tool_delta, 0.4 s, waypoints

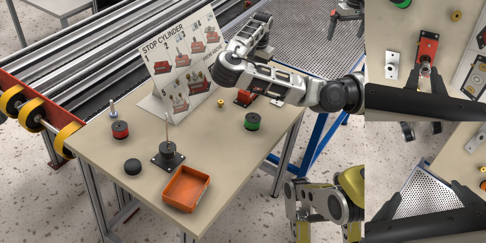R 610 688 1204, 0 100 0, -99 0 -17, 110. L 266 789 1103, 0 100 0, -78 0 63, 23. Base. Camera 1699, 0 68 73, 100 0 0

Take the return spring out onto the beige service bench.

R500500499500500500500 L504500478500500500495 B500500500
